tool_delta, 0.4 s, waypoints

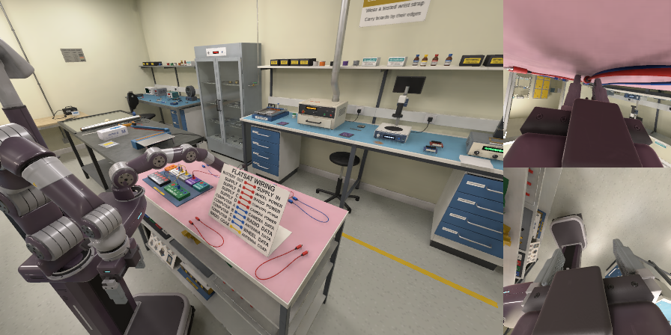R -364 557 374, 0 100 0, -1 0 -100, 94. L -11 755 1137, 81 57 -12, 14 0 99, 24. Base. Camera 773, -2 47 88, 100 3 0

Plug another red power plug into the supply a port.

R501499500 L500499499500501500476 B500500500
